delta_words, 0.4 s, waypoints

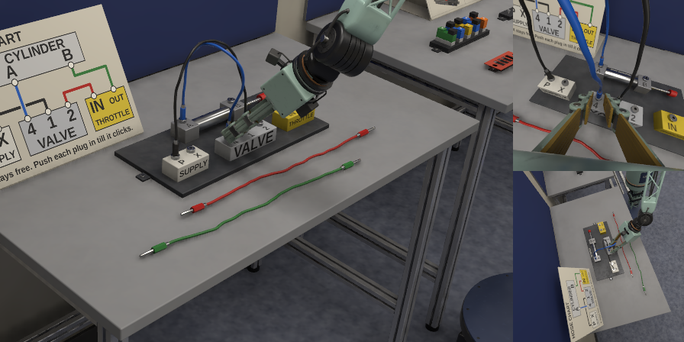R 34 898 1627, -55 76 35, 53 -1 85, 28. Camera 977, 4 52 85, 100 -8 0

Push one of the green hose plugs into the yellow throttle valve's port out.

R right 67 up 72 near 34 tipaway 18 ccw 10 tipright 13
